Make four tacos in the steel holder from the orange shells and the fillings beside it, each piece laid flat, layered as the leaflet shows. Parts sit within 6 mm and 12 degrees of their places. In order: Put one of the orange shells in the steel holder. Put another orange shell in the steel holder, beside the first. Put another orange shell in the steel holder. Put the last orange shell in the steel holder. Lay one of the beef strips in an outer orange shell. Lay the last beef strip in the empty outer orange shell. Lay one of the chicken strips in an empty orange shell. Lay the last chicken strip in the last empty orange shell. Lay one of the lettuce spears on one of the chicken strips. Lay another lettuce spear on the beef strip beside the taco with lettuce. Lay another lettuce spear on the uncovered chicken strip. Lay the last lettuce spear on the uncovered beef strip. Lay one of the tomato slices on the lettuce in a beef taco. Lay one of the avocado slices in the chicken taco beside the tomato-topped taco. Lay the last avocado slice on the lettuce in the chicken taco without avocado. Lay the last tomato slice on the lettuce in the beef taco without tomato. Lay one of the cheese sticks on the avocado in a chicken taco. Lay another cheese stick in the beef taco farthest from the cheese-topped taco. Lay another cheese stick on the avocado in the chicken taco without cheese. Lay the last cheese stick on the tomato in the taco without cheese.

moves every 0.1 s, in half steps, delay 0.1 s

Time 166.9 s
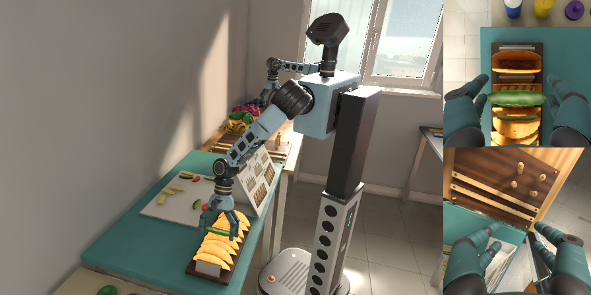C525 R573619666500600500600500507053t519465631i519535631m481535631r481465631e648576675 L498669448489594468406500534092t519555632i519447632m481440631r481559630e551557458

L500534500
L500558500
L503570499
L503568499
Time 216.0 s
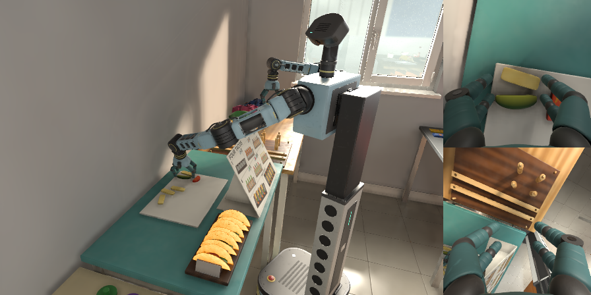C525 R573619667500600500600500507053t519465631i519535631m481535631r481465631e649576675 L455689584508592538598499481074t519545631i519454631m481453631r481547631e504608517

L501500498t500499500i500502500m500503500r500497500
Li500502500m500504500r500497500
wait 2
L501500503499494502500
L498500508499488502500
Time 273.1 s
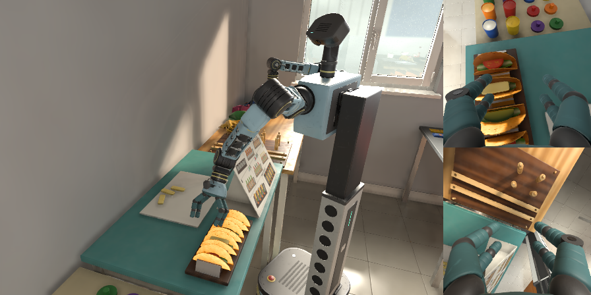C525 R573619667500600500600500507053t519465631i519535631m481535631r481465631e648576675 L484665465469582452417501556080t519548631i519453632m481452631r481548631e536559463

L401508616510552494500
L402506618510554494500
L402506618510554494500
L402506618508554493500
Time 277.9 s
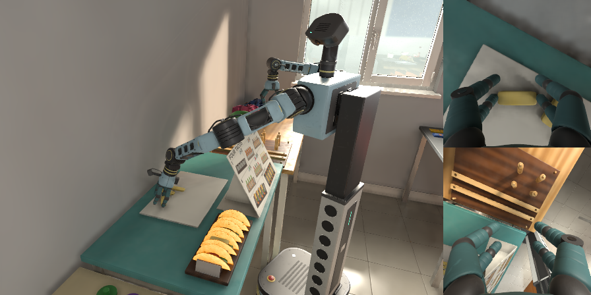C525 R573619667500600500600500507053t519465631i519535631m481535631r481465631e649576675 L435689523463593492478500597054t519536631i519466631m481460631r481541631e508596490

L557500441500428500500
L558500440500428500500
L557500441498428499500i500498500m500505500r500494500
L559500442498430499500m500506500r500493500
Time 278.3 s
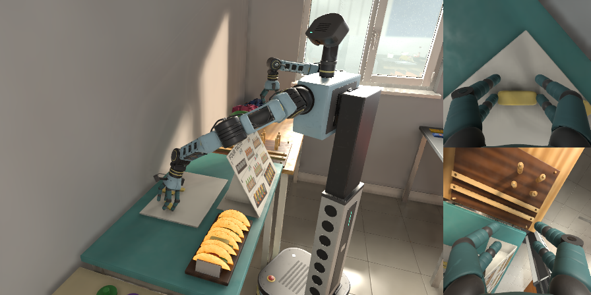C525 R573619667500600500600500507053t519465631i519535631m481535631r481465631e649576675 L443689514469593479443500582054t519536631i519466631m481460631r481541631e509593486

L558500444498430499500m500507501r500492501
L557500446500432500500r500491501
L556500448500434500500m500508500r500490500
L555500449501434498500m500508500r500489500
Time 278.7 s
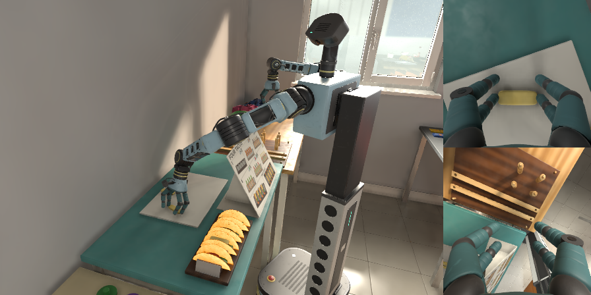C525 R573619667500600500600500507053t519465631i519535631m481535631r481465631e648576675 L452688506478593469418499557055t519536631i519465631m481461631r481541632e511591483

L555500449499436497500m500509500r500488499
L554500451499436497500m500509500r500487499
L553500453498438499500m500510500r500486499
L553500453498438499500r500485499
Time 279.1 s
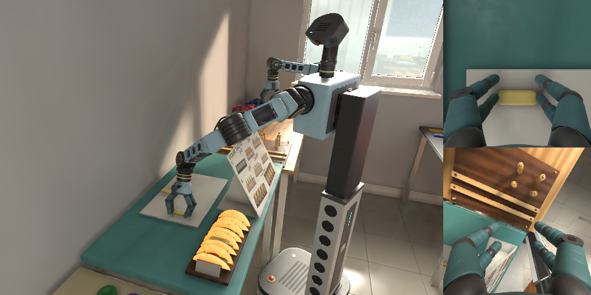C525 R573619667500600500600500507053t519465631i519535631m481535631r481465631e648576675 L460688498490593464404500527055t519536631i519465631m481460631r481540631e512589481

L552500455500440500500m500512499
L552500455500440500500r500484498
L551500457498442499500m500513499r500484498
L550500458498442499500m500514499r500483498
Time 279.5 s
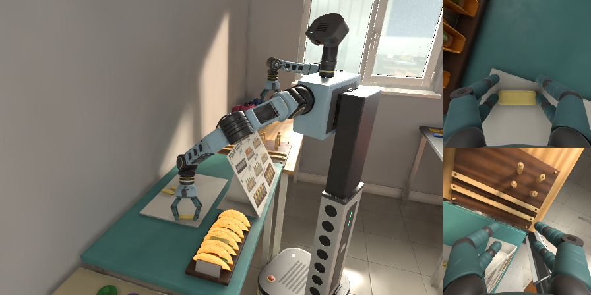C525 R573619667500600500600500507053t519465631i519535631m481535631r481465631e648576675 L468688492502593463400500495055t519536631i519465631m481460631r481539631e513586478

L548502459498442499500r500483498
L547500461500446500500m500515498r500482498
L540500466500454500500m500516498
L533500474499464497500m500517498r500481497
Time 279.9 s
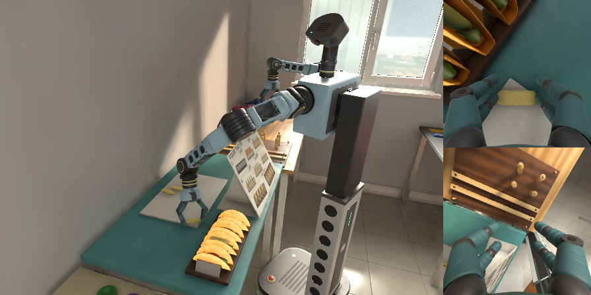C525 R573619667500600500600500507053t519465631i519535631m481535631r481465631e648576675 L475688486512593465406500467055t519536631i519465631m481460631r481539631e515584476

L522500482m500517498r500480497
Lm500518498
L506502496500494500500r500480497
Lm500519497r500479497
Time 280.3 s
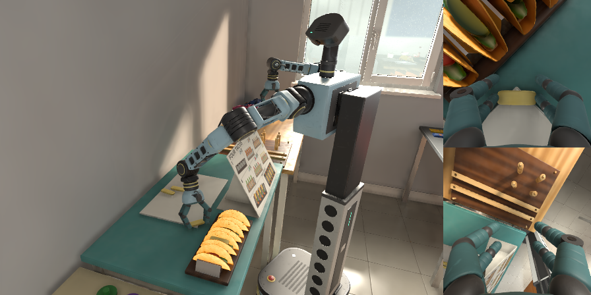C525 R573619667500600500600500507053t519465631i519535631m481535631r481465631e648576675 L477688484516593466409500458055t519536631i519465631m481461631r481539631e515583476

Lm500520497
Lr500478497
Lm500521497
L503504499r500477496
L503508499m500522496
L503510499m500523496r500476496
L503512499
Lm500524496r500475496
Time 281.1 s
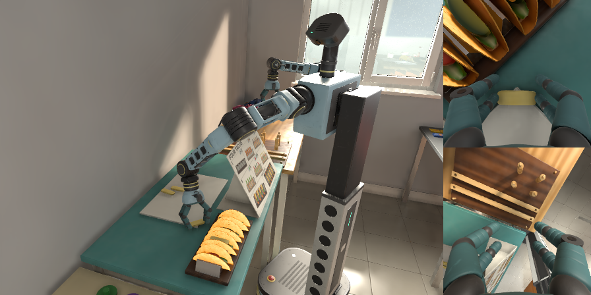C525 R573619667500600500600500507053t519465631i519535631m481535631r481465631e648576675 L477688484516593466410500457055t519536631i519465631m481461631r481539631e515583476

Lm500525496
Lr500474496
Lm500526495r500473495
L503496499m500527495
L503478499r500472495
L501444498m500527495
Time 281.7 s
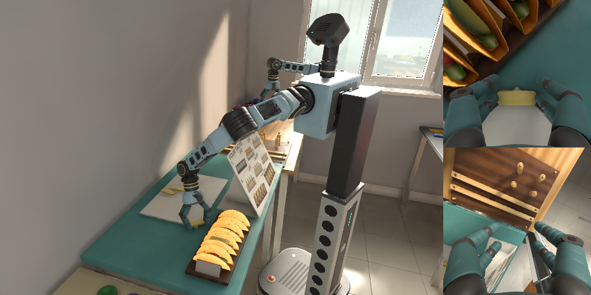C525 R573619667500600500600500507053t519465631i519535631m481535631r481465631e648576675 L477688484516593467410500457055t519536631i519465631m481462631r481538631e515582476

L504408497498502499500m500523495
L512378490498508499500m500520496e539428464
L527370482498518499500r500480495
L552404464498540499500m500519497r500481496
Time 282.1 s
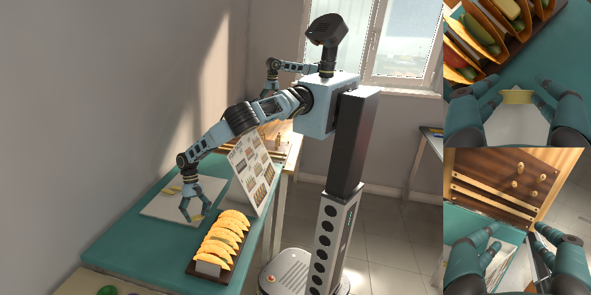C525 R573619666500600500600500507053t519465631i519535631m481535631r481465631e648576675 L477675484515593466409500460055t519536631i519465631m481468631r481532631e520572471

L576450444496560498500m500518497
L592486430496576498500r500482496
L600504427496580498500m500517497r500483497
L600508432496578498500r500484497
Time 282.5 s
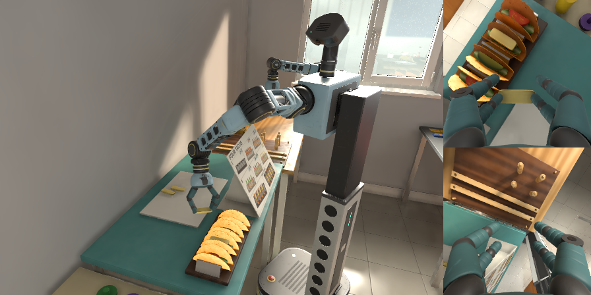C525 R573619666500600500600500507053t519465631i519535631m481535631r481465631e648576675 L488667475503592461401499490055t519536631i519464631m481469631r481530631e530559466

L593510440496572498500m500498500r500503500
L575508453499558497500m500487502r500513502
L555506467499542497500m500485502r500515503
L531502482m500488501r500512502
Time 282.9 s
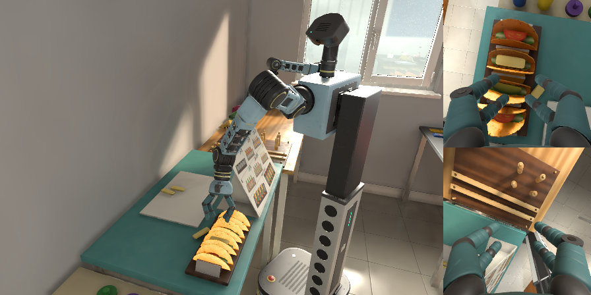C525 R573619666500600500600500507053t519465631i519535631m481535631r481465631e648576675 L500668466489591461404500527055t519536631i519464631m481473630r481526630e536550466

hold
L508500497500504500500r500504500
hold
hold
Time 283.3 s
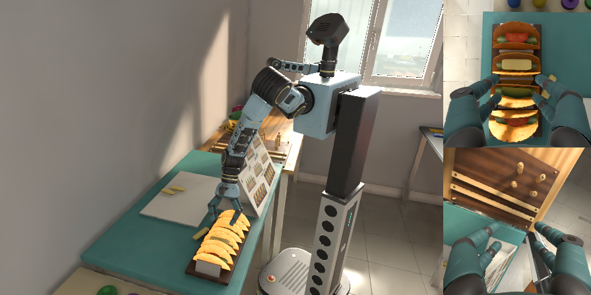C525 R573619666500600500600500507053t519465631i519535631m481535631r481465631e648576675 L503668464487591462406500534055t519536631i519464631m481465631r481535631e537549466

L503498499
L503498499500498500500t500506500i500494500m500494500r500506500
L501498498500492500500t500512500i500487500m500487500r500512500
L500498500500482500500
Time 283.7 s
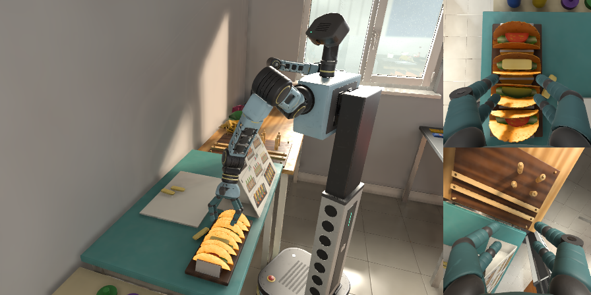C525 R573619666500600500600500507053t519465631i519535631m481535631r481465631e648576675 L503668464487591462406500533066t519542631i519459631m481459631r481540631e537549466

L497500501502464501500r500508500
L496500503503448499500i500497500m500497500
L496500503503432499500e493524492
L495498504503422499500
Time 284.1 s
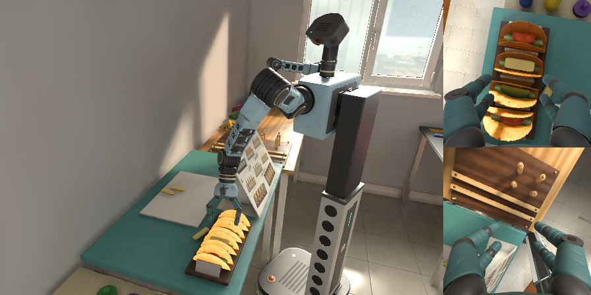C525 R573619666500600500600500507053t519465631i519535631m481535631r481465631e648576675 L503668464496592460401500510079t519548631i519452631m481452631r481548631e536551466

L495498504504414500500
L495498504504412500500
L495498506504412502500
L494498508502412501500
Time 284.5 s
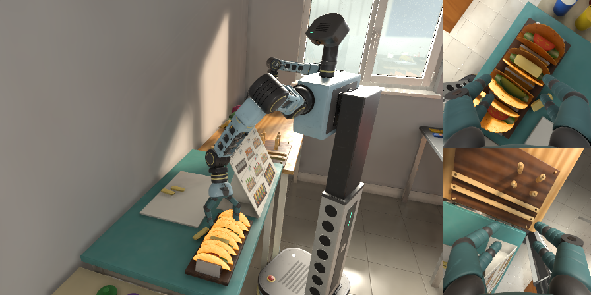C525 R573619666500600500600500507053t519465631i519535631m481535631r481465631e648576675 L502668465514593465407500465080t519548631i519452631m481452631r481548631e535555465

L493498510502412501500
L493498510504412502500
L492500512503412504500e493524496
L492498512503412504500e496522495
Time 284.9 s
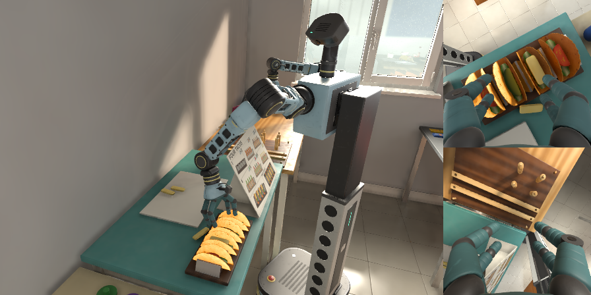C525 R573619666500600500600500507053t519465631i519535631m481535631r481465631e648576675 L501668467527593476433500425080t519548631i519452631m481452631r481548631e533558465

L491500513503412504500e498520495
L489498512503412504500
L489498512501412503500
L486498513501412503500
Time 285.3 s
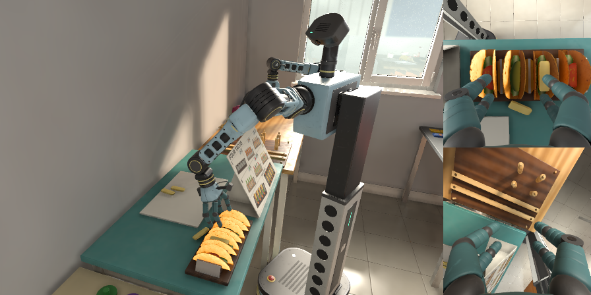C525 R573619666500600500600500507053t519465631i519535631m481535631r481465631e648576675 L499668469533594492475500403080t519548631i519452631m481452631r481548631e532561464

L486498513500412504500
L486498513500412504500
L486498513500414504500
L484498514500412504500e507504495
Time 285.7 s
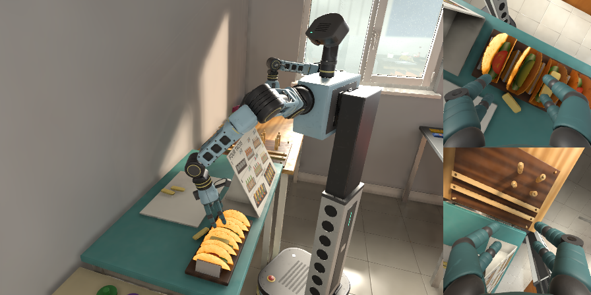C525 R573619666500600500600500507053t519465631i519535631m481535631r481465631e648576675 L496668472532594507522500403080t519548631i519452631m481452631r481548631e532561464

L482498513498412504500e510502494
L480498512498412504500
L480498512498412504500
L480498512498412504500
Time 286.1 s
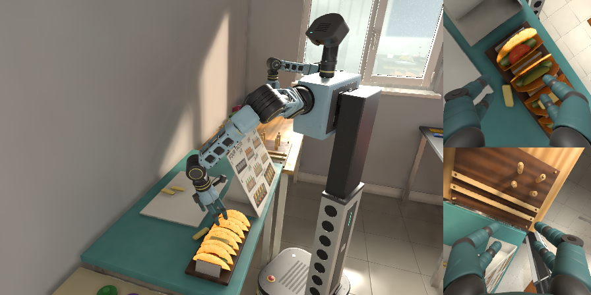C525 R573619666500600500600500507053t519465631i519535631m481535631r481465631e648576675 L493668474524595520565500424080t519548631i519452631m481452631r481548631e534561463

L478498511498412504500
L477498511496412503500
L478498509497412501500e510490498
L476498508497412501500e507490499
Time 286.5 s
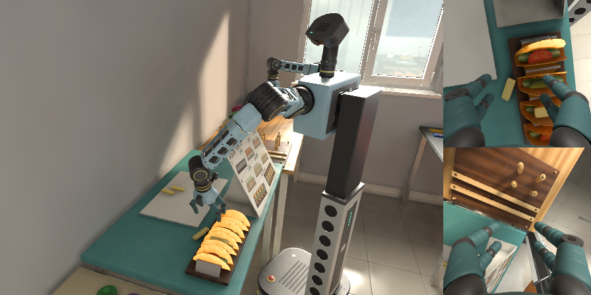C525 R573619666500600500600500507053t519465631i519535631m481535631r481465631e648576675 L489668476511596526592500462080t519548631i519452631m481452631r481548631e535559464

L477498506497412501500e498480508
L477498506496412503500e483468520
L476498503496412503500e470462532
L476498503497412501500e460458543
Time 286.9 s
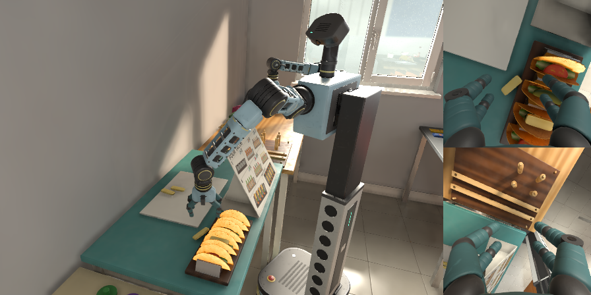C525 R573619666500600500600500507053t519465631i519535631m481535631r481465631e648576675 L484668477498596527600500509080t519548631i519452631m481452631r481548631e533555466

L475498501497412501500e450460553
L475498501496414498500e444462561
L479500498496418498500e445468564
L481500497496424498500e451474560
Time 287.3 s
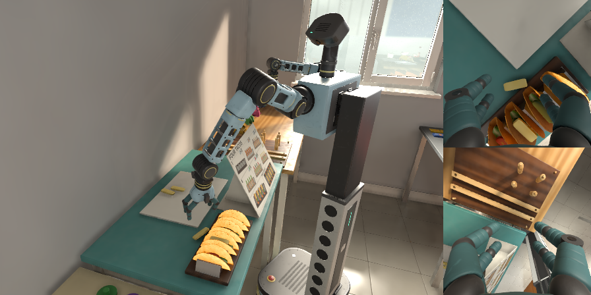C525 R573619666500600500600500507053t519465631i519535631m481535631r481465631e648576675 L480668477487597522585500553080t519548631i519452631m481452631r481548631e525549474

L487500498498438499500e461484550
L490498497497456501500e472488537
L496498498499474502500
hold
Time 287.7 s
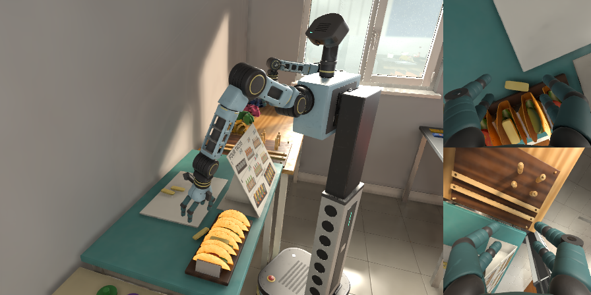C525 R573619667500600500600500507053t519465631i519535631m481535631r481465631e648576675 L477668477482597516567500575080t519548631i519452631m481452631r481548631e520547481

L502498501500496500500
hold
hold
hold
